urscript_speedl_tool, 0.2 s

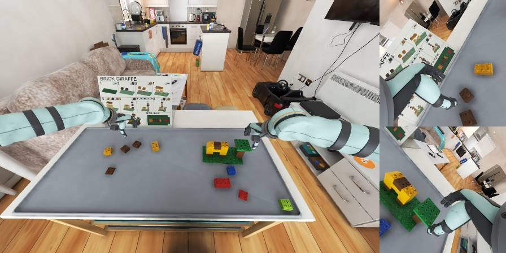R 251 404 348, 0 100 0, -5 0 100, 61, tips 13 3 105, 18 76 106, 3 77 106. L -283 429 433, 0 100 0, -36 0 -93, 55, tips 12 -5 104, 18 -73 106, 3 -74 105. Base. Head 0 31. Camera 553, 0 68 73, 100 0 0

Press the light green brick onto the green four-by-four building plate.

speedl(in_tool([-0.053, -0.119, 0.000, -0.01, -0.01, -0.71]), a=5) # right
rq_move(73) # right
set_thumb([0.001, 0.000, 0.001]) # right
set_index([0.001, -0.013, 0.000]) # right
set_middle([0.000, 0.001, 0.000]) # right
speedl(in_tool([0.000, 0.000, 0.000, 0.00, 0.00, 0.00]), a=5) # left
rq_move(80) # left
set_thumb([0.000, 0.000, 0.000]) # left
set_index([0.000, 0.000, 0.000]) # left
set_middle([0.000, 0.000, 0.000]) # left
set_base([0.000, 0.000, 0.00])
set_head([0.00, 0.00])
